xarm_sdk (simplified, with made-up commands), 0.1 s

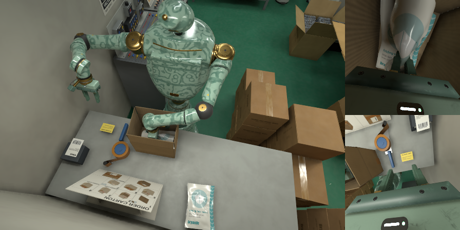R 377 -403 355, 26 0 -96, 0 -100 0, 50. L 413 -55 99, -1 8 -100, 100 7 -1, 11. Base. Camera 801 159 1148, -47 -13 -87, -23 97 -2
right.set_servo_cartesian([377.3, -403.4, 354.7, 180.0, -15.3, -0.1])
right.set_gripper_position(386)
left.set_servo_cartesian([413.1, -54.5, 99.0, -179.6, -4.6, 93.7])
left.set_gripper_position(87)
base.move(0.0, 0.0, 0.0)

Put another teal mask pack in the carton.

right.set_servo_cartesian([377.3, -403.0, 354.8, 180.0, -15.3, -0.1])
left.set_servo_cartesian([413.2, -54.9, 83.8, -179.9, -4.3, 93.7])
left.set_gripper_position(47)
base.move(0.0, -0.1, 0.0)
